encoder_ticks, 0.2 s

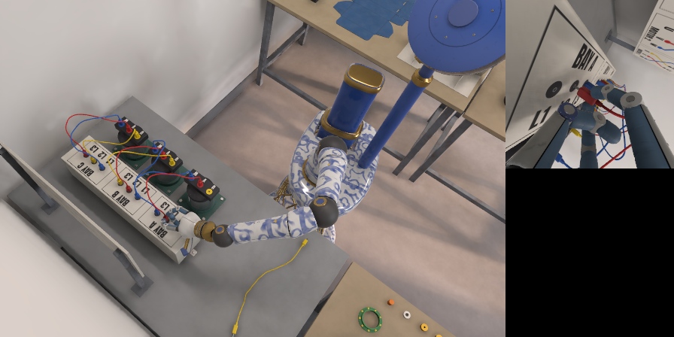R joints -14 66 -64 87 -10 27 90, 539 -436 173, -2 -89 -46, -10 -45 89, 20, tips 0 28 100, 12 3 145, -12 4 144. Torso joints 512. Base. Camera 919 -49 1488, -47 -13 -87, -41 91 8
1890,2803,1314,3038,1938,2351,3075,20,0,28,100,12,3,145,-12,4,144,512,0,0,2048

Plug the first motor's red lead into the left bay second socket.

1892,2809,1317,3037,1940,2349,3077,5,0,28,100,-2,1,139,1,2,138,512,0,0,2048
